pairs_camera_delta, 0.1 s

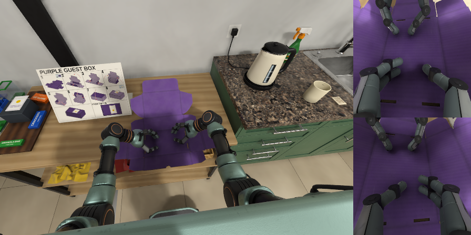R -8 97 812, -70 37 61, -12 -90 41, 23, tips 0 -20 144, 12 20 147, -12 20 147. L -110 129 789, 67 28 68, 12 87 -47, 41, tips 0 29 144, 12 -26 146, -12 -31 146. Base. Head -7 54. Camera 1533, 0 -59 -81

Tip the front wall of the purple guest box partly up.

R: position x=+0 y=+6 z=+11 rotation rx=+0.2 ry=+0.7 rz=-0.3 grip=+2 thumb thumb_x=+0 thumb_y=-2 thumb_z=+3 index index_x=+0 index_y=+0 index_z=+0 middle middle_x=+0 middle_y=-1 middle_z=+0 | L: position x=-1 y=+7 z=+12 rotation rx=+0.1 ry=-0.9 rz=+0.5 grip=-1 thumb thumb_x=+0 thumb_y=-1 thumb_z=+1 index index_x=+0 index_y=-2 index_z=+0 middle middle_x=+0 middle_y=+2 middle_z=+0 | base forward=+0 left=+0 turn_left=+0.0
